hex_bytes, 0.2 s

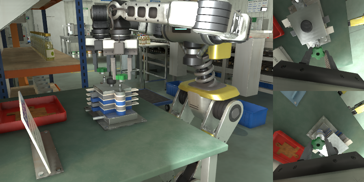R -138 162 904, 0 100 0, 100 0 -10, 40. L -50 161 760, 0 100 0, 99 0 -10, 40. Base. Camera 328, 0 27 96, 100 1 0

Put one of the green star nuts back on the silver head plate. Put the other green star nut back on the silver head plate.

7D283E811803806795BCD80C7B18117FF7FC779BD4800800800
